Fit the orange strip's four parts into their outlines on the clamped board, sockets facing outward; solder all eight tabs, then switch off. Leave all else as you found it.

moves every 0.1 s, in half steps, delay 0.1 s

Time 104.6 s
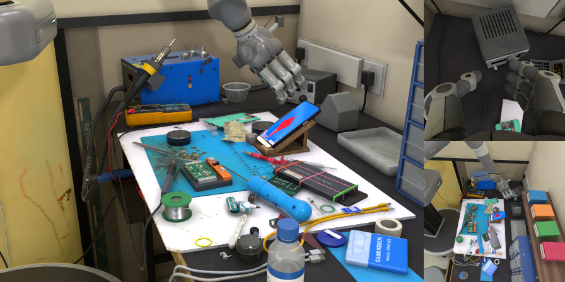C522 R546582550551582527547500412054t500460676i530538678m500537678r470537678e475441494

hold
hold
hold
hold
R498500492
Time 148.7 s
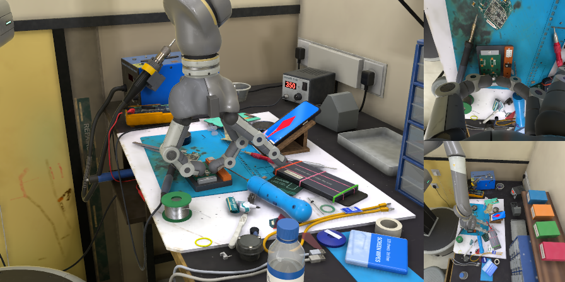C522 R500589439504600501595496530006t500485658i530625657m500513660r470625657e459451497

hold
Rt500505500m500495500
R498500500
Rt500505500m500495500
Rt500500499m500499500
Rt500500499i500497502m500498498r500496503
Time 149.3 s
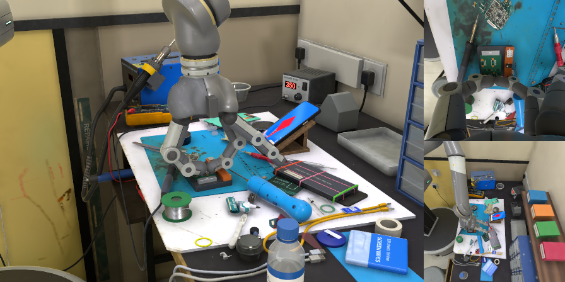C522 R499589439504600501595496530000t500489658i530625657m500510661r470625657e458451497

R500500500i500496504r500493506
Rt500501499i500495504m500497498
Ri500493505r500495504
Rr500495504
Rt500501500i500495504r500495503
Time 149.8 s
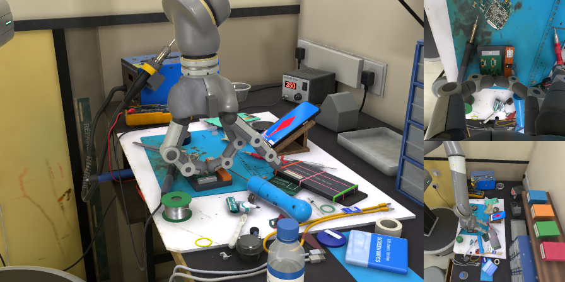C522 R499589439504600501595496530000t500488657i530617663m500510660r470617663e458451497

hold
hold
R500498500
hold
R500496500
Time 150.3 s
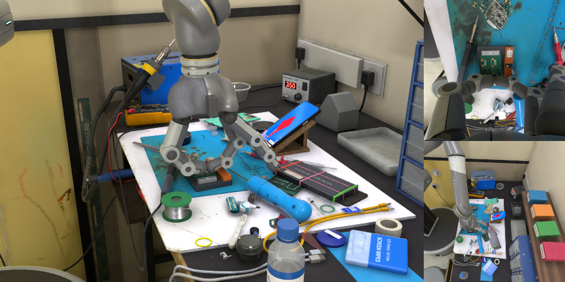C522 R500589439504600501595496530000t500488657i530614666m500510660r470613665e458450497

hold
R500498500
hold
hold
R500492500
R498484500500494500500
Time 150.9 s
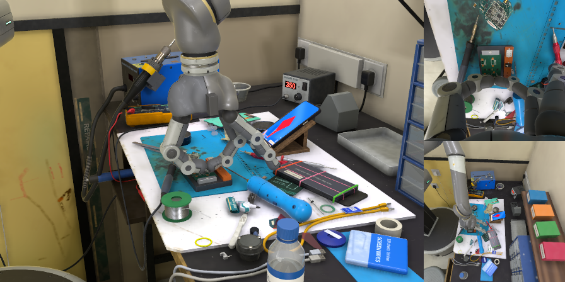C522 R499588439504600501595496530000t500488657i530614666m500510660r470613665e458450497

R498486500500478500500
R498492502500462500500
R496498503500450502500
R495498503500442502500e499504504
R495500503500438500500
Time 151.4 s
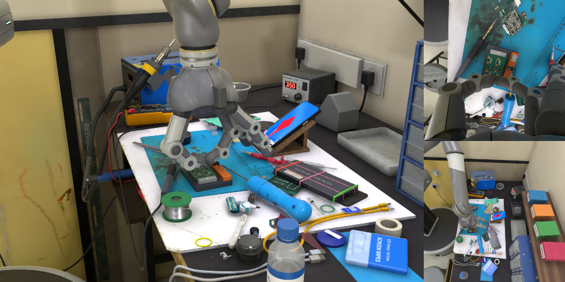C522 R499586440502600502581497559000t500488657i530614666m500510660r470613665e457448497

R493500504500438500500
R493500506500438500500
R495500505500438500500e498504509
R495500505500438500500
R495500503500440500500
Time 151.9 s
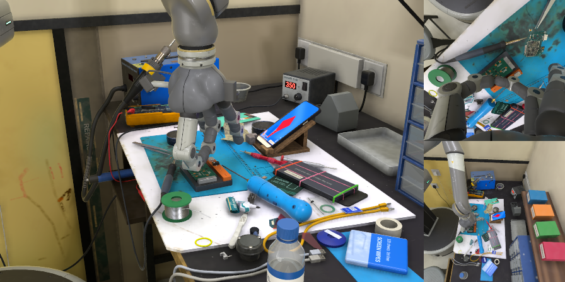C522 R497586441501600503532497595000t500488657i530614666m500510660r470613665e456449498

R495500503500440500500
R495500505500438500500
R493500506500438500500e496504509
R493500506500438500500e496506509
R495500503500438500500e496504509
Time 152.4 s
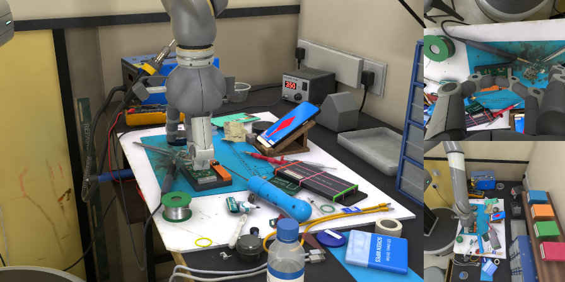C522 R495586442499600503473496596000t500488657i530614666m500510660r470613665e456449499

R495500503500438500500
R495500503500438500500
R495500505500438500500
R495500505500440500500e492504512
R493500504500440500500
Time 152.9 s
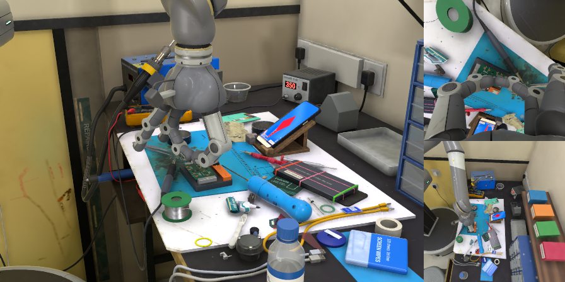C522 R494586443497600502423496563000t500488657i530614666m500510660r470613665e455450501

R493500504500438500500
R495500505500438500500
R495500505500438500500e493504514
R495500505500438500500
R495500503500440500500
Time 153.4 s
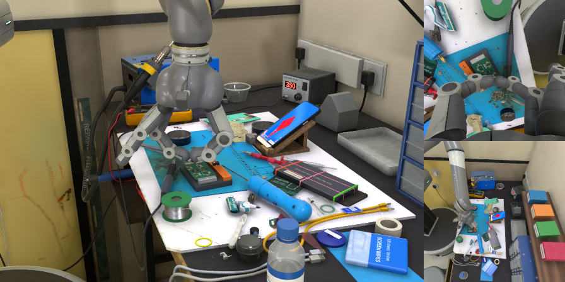C522 R492586444496600500400496508000t500488657i530614666m500510660r470613665e453450504

R495502503500442500500
R495504505500452500500
R495506505500466500500e496508509
R498512500500482500500
R500514498
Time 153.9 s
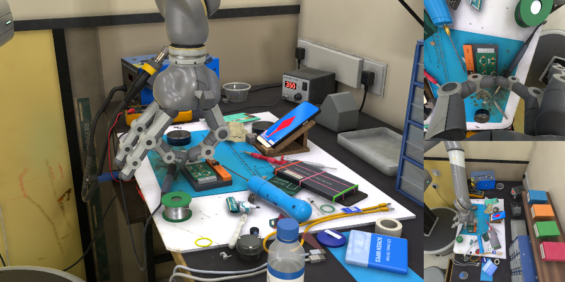C522 R491587445496600499407496465000t500488657i530614666m500510660r470613665e451451506

R500510500
hold
hold
hold
R502502498499500504500
R504502497496500509500
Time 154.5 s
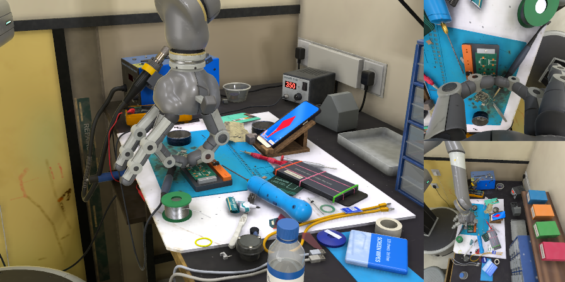C522 R491589445496600499407496464000t500488657i530614666m500510660r470613665e452453506

R502502500
R500502500
hold
hold
hold
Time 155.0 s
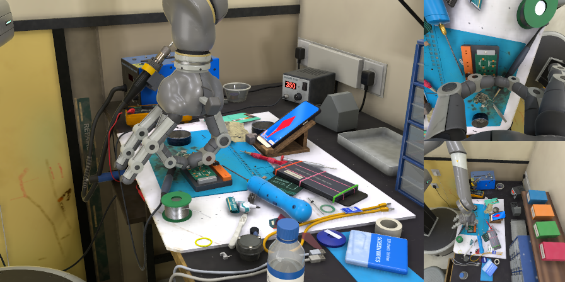C522 R491589445492600497407492464000t500488657i530614666m500510660r470613665e453455507

hold
R500500498500500502500
hold
R500502498
hold
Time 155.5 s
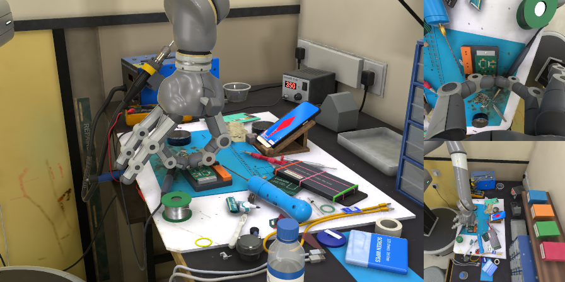C522 R491589445492600497407491464000t500488657i530614666m500510660r470613665e453455507

hold
hold
hold
hold
hold
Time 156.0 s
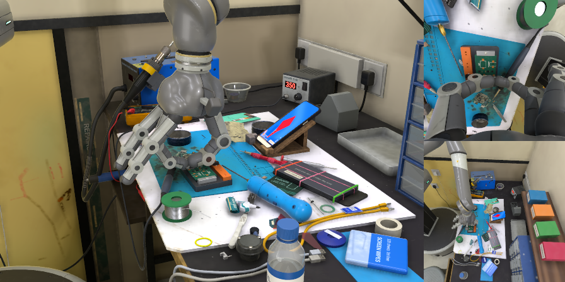C522 R491590445492600497407491464000t500488657i530614666m500510660r470613665e453455507

hold
hold
hold
hold
hold
hold
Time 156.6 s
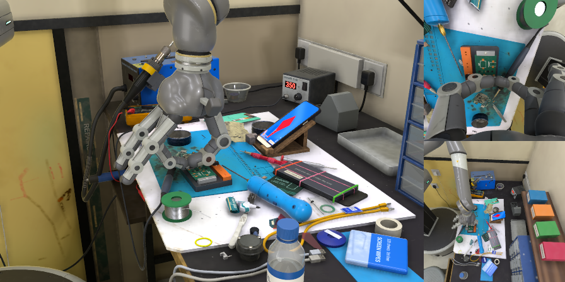C522 R491590445492600497407491464000t500488657i530614666m500510660r470613665e453455507

hold
hold
hold
hold
hold
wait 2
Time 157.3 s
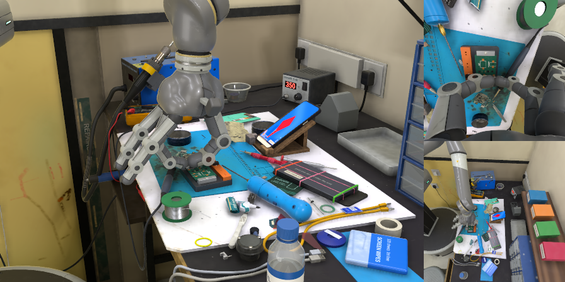C522 R491590445492600497407491464000t500488657i530614666m500510660r470613665e453455507

hold
hold
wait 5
Rm500498499
Rt500499500m500499500
R500500500t500498500m500502500
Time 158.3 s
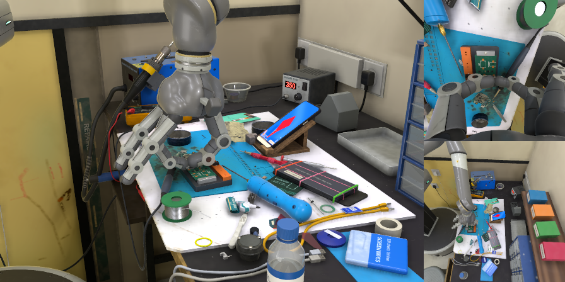C522 R491590445492600497407491464000t500488657i530614666m500510660r470613665e453455507

Rt500497500m500503500
Rt500497500m500504500
hold
Rt500497501
hold
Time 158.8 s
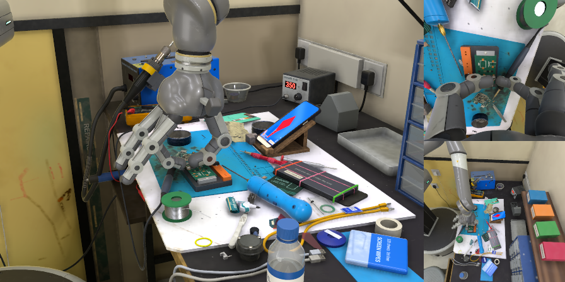C522 R491590445492600497407491464004t500486657i530614666m500514660r470613665e453455507

hold
hold
Rt500498501
hold
R500494502
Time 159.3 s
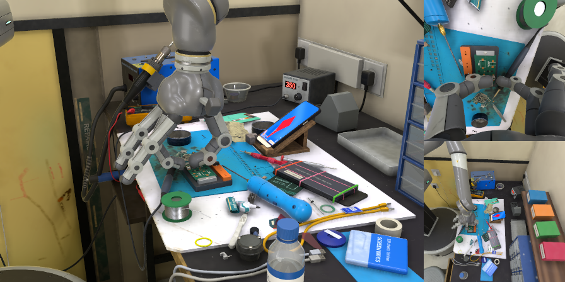C522 R491589445492600497407491464006t500485657i530614666m500514660r470613665e453455507

R500484502500500498500
R503480505501500496500i500502498r500503498
R504480511504500491500t500501500i500506495r500507495
R504486511504500491500t500501500i500508493r500508495
Rt500501500i500508494r500507495
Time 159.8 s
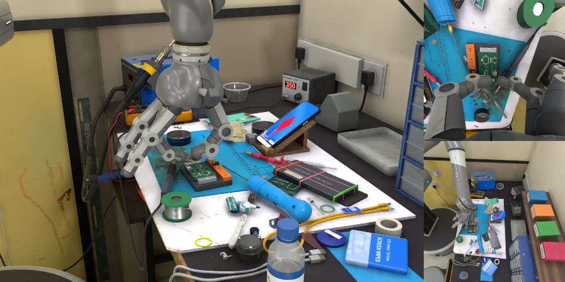C522 R492586446496600498407495464007t500484658i530616664m500514660r470616664e450451507

R500498502502500498500t500499500r500505496
Rt500499500i500503498
Ri500501499r500504496
hold
hold
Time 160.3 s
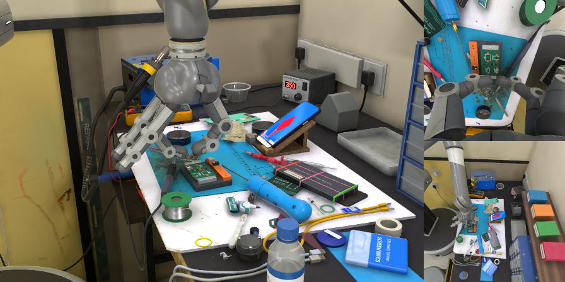C522 R492585447498600500407498464007t500484658i530624657m500514660r470621660e450449506

R504500497500508500500i500502498
R509500492500520500500r500503497
R516500487500534502500
R521500481501548504500
R524502479500558502500e525514481
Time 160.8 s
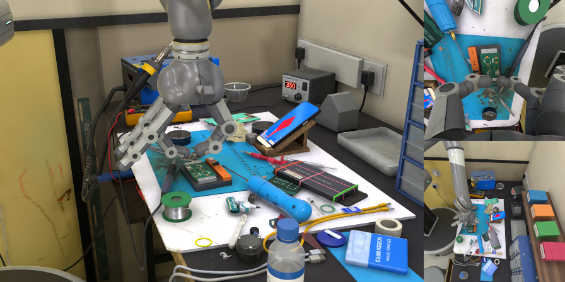C522 R494585445498600500402498478008t500483658i530623659m500514660r470621660e451450505

R526502478502562502500r500503497e525514481
R526500478502562502500
R528498476500562502500
R526500476501562504500r500503497
R526500476502562502500
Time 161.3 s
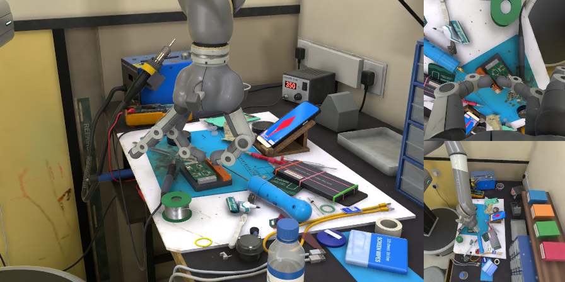C522 R501585439496600503407495536008t500483658i530623659m500514660r470620661e458452498

R528500476502562502500r500503497
R528500476500562502500r500503497
R526500476500562502500r500503497
R526500478502562502500r500503497
R524502479502558502500e518512478
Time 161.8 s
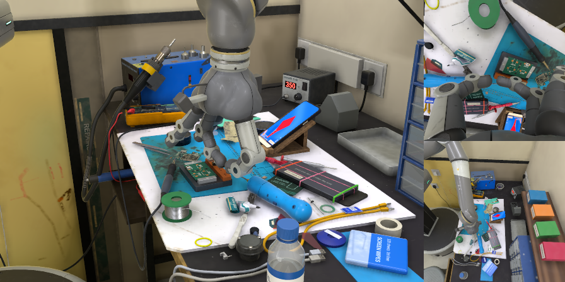C522 R508585433497600506444493583008t500483658i530623659m500514660r470617663e464454490

R523506481500550502500
R516512489500532502500
R509518492500514500500
R505514497r500506495
hold
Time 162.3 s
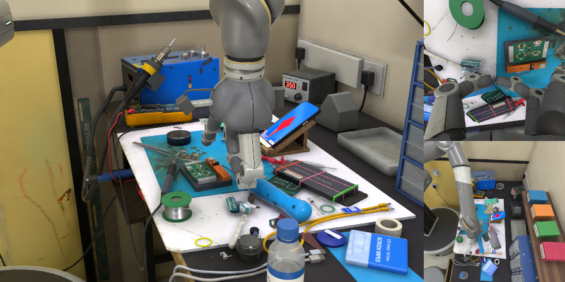C522 R514588429498600508480491598008t500483658i530623659m500514660r470616665e469458486

R500500500500500500500
Rr500505496
Rr500505496
Rr500505496
Rr500504496
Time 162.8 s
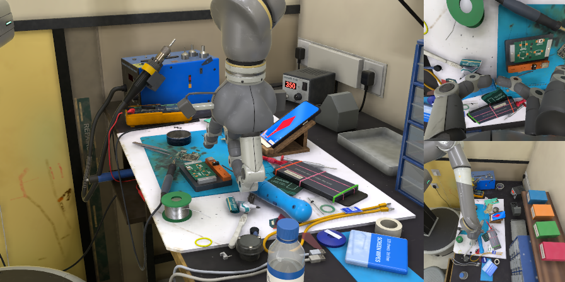C522 R514588429498600508480491598008t500483658i530623659m500514660r470620661e469458485

hold
hold
R500506500
R502512500
R504514501
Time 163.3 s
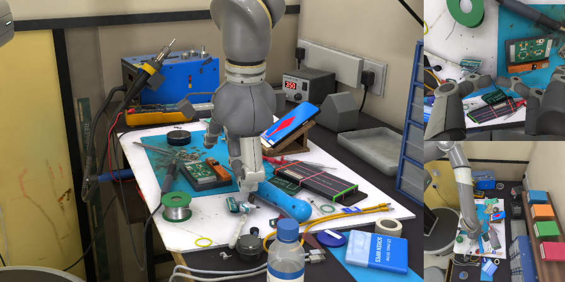C522 R514589429498600508480491598008t500483658i530623659m500514660r470624657e469459485

R507512503
R507508503
R507502503
R507500503
R507500503
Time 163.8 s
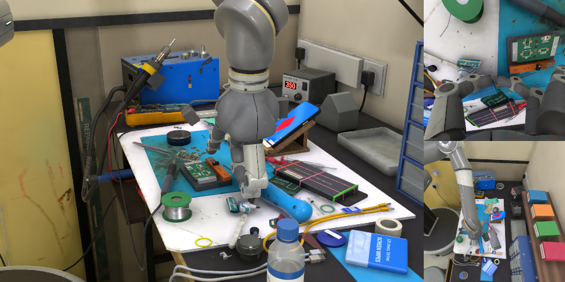C522 R515591429498600508480491598007t500484658i530623659m500514660r470624657e470461485

hold
hold
hold
hold
hold
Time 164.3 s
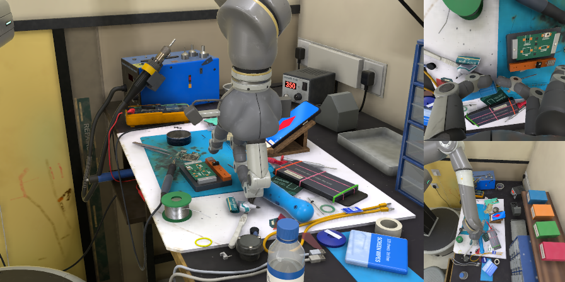C522 R516591430498600508480491598007t500484658i530623659m500514660r470624657e470461485

hold
Rt500500501
hold
hold
hold
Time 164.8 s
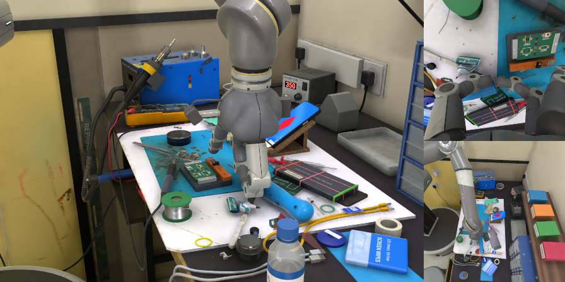C522 R516591430498600508480491598007t500484658i530623659m500514660r470624657e470461485

hold
hold
hold
hold
R502502502t500497500m500502500
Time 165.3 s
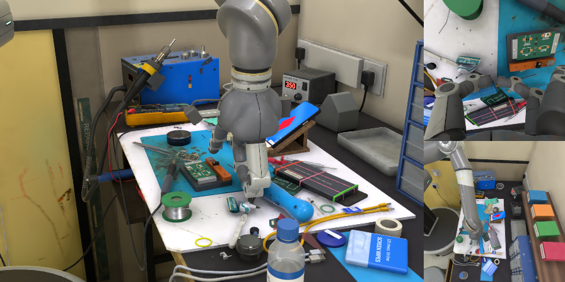C522 R516591430498600508480492598007t500484658i530623659m500514660r470624657e470461485

R507502503
R509500504t500496500
R509500504
R509500504
R507500505
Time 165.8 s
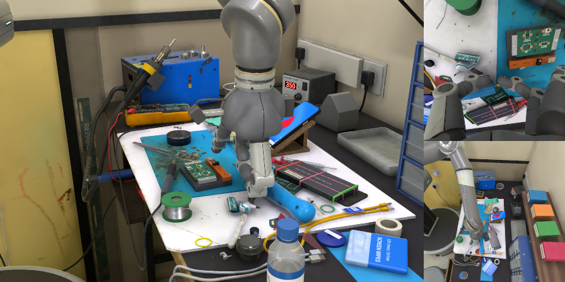C522 R518591430498600508480492598012t500481658i530623659m500516660r470624657e470461485

R497494507500500502500
R488486511499496504500
R484484522497490513500t500501500
R484486532494486522500
R487494535492482528500
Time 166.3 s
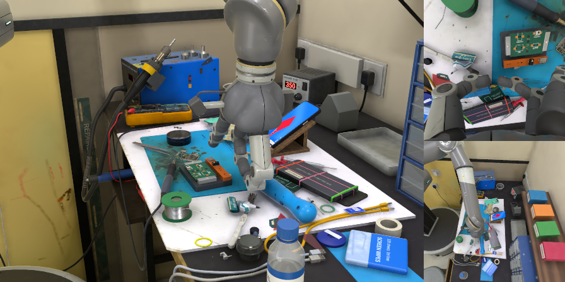C522 R516589433493600507477491597013t500480658i530623659m500516660r470624657e469461488

R488502533488482531500
R490506533488482531500
R490508531490484529500
R489508525492488520500
R490510518496492511500
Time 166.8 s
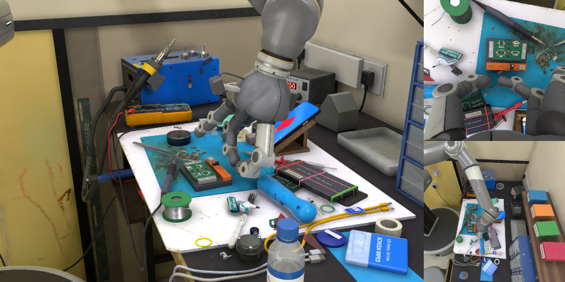C522 R512589442466594494463493593012t500481658i530623659m500516660r470624657e468469494

R494508509
R498504502500500502500
R500500500
hold
hold
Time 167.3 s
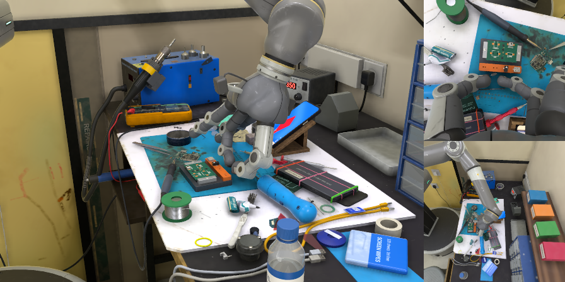C522 R511590445461592491460492591012t500481658i530623659m500516660r470624657e468472495

R496506499501502496500
R494512499500504492500
R493512497501502494500
R496510499
hold
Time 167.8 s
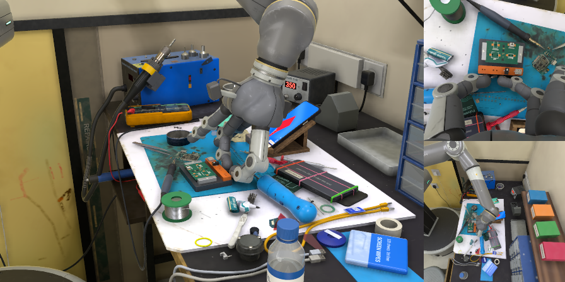C522 R510593444465593492462493592012t500481658i530623659m500516660r470624657e468472496

R498502500
hold
R498502500500502500500
hold
R498502500500500500500
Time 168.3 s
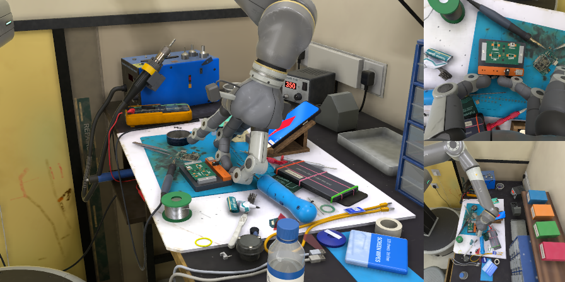C522 R510593444465593492462494592012t500481658i530623659m500516660r470624657e468472496

hold
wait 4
Rt500505501i500502498m500494500
Rt500505500
R498504500
Rt500504500m500494500
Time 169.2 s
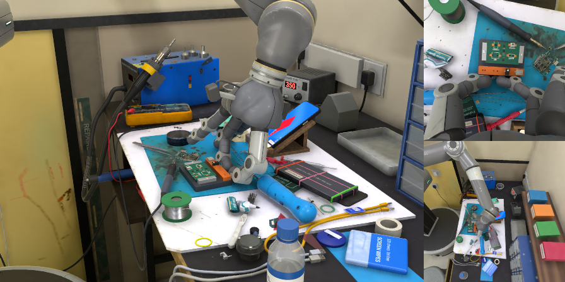C522 R510593444465593492462494592006t500483658i530622659m500512661r470624657e467472496

Rt500499500m500498498
Ri500500499m500497498r500496503
R498504500t500500499i500499501r500495505
Ri500499501r500495504
Rr500494505
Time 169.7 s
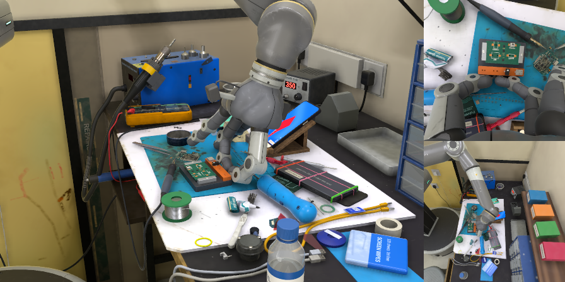C522 R510593444465593492462494592004t500484657i530619662m500511661r470622659e467472496

Rr500498502
hold
hold
R500502498
R500500498
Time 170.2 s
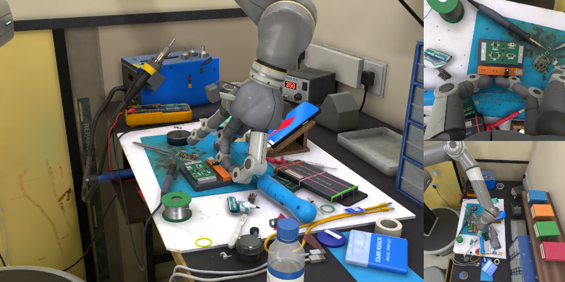C522 R510593445465593493462493592004t500484657i530620661m500511661r470620661e468472496

hold
hold
R500498500
R500496500
R500494500
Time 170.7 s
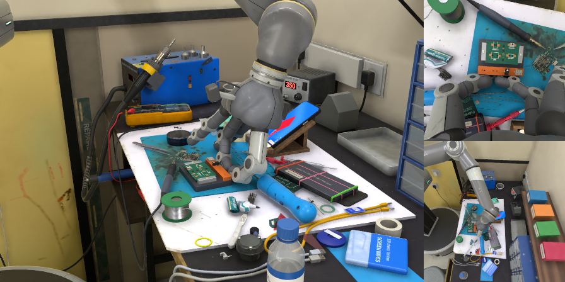C522 R510593444465593493462493592004t500484657i530620661m500511660r470620661e468472496

R502492500
R502492500
R500494502
hold
R500500500
